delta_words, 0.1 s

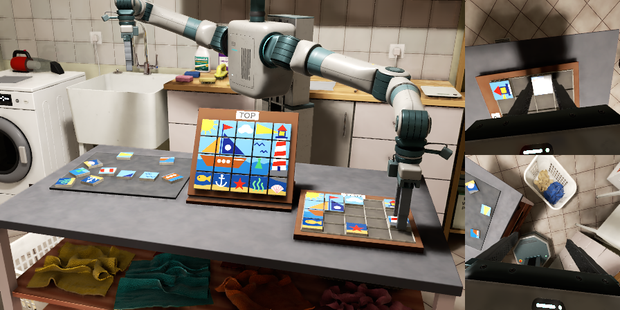R -433 310 1937, 0 100 0, -17 0 99, 128. L 444 570 1066, 1 100 0, -21 0 -98, 51. Base. Camera 610, 0 35 94, 100 0 0

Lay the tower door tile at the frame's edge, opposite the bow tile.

R right 0 L down 2 open 15 B500500500
